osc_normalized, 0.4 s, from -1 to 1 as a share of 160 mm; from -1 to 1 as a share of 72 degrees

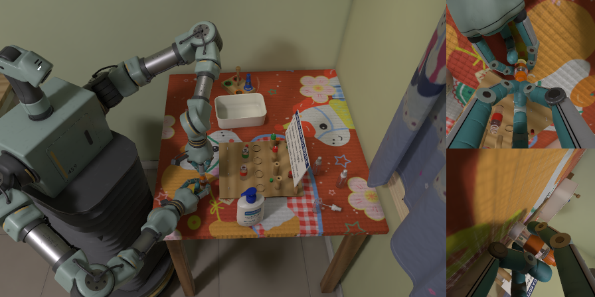R 394 203 21, 1 92 -40, 0 40 92, 29, tips 0 28 102, 19 8 152, -18 5 151. L 393 214 108, 0 -1 -100, -99 -12 0, 0, tips 0 5 147, 6 -5 147, -6 -4 146. Base. Camera 836 -369 1102, -33 54 -77, 87 48 -3

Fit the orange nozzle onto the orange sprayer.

[-0.001, -0.002, 0.001, 0.000, 0.000, 0.000, 0.79, 0.000, 0.000, 0.000, 0.000, 0.000, 0.000, 0.000, 0.000, 0.000, 0.000, 0.001, -0.041, 0.000, 0.000, 0.000, 0.54, 0.000, 0.000, 0.000, 0.000, 0.000, 0.000, 0.000, 0.000, 0.000, 0.000, 0.000, 0.000]
